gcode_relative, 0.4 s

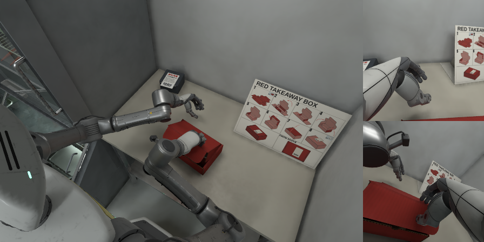R 538 -74 971, 26 -3 -96, 91 -31 26, 40, tips 14 22 135, 25 79 136, 7 79 135, -11 79 131. L 746 8 918, 8 -62 -78, -99 -11 -1, 40, tips 14 -22 134, 25 -79 135, 6 -79 135, -12 -80 131. Base. Camera 119 -300 1827, 48 32 -82, 53 -85 -2

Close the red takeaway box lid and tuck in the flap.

T1 G91 G1 X-1.1 Y-0.8 Z-0.9 A-0.4 B0.2 C-0.1 S40.5
T1 M100 (thumb) -0.3 -1.5 0.5
T1 M100 (middle) -1.1 -0.1 0.2
T2 G91 G1 X-7.2 Y-79.9 Z-36.6 A4.1 B1.4 C-7.4 S40.6
